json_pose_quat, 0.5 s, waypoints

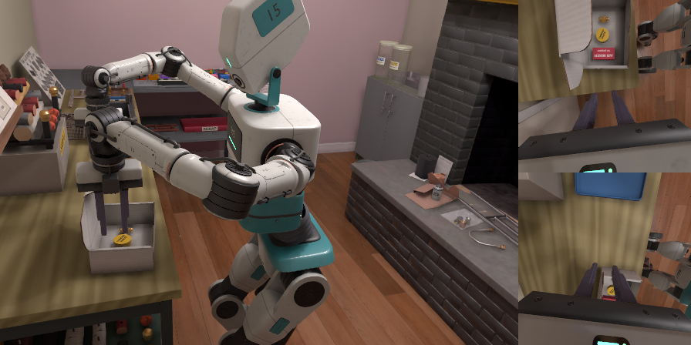R 520 -149 998, 0 10 -99, -100 5 0, 35. L 465 241 1008, 2 -10 -99, -100 -9 -1, 34. Base. Camera 378 1107 1559, -25 -87 -43, -97 24 7
{"right": {"position": [0.520, -0.149, 0.998], "rotation": [0.037, -0.689, 0.723, 0.035], "gripper": 0.035}, "left": {"position": [0.465, 0.241, 1.008], "rotation": [0.031, 0.738, -0.673, 0.040], "gripper": 0.034}, "base": [0.000, 0.000, 0.000]}

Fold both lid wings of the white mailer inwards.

{"right": {"position": [0.521, -0.149, 0.997], "rotation": [0.036, -0.689, 0.723, 0.036]}, "left": {"position": [0.537, 0.244, 0.997], "rotation": [0.037, 0.691, -0.721, 0.037]}}
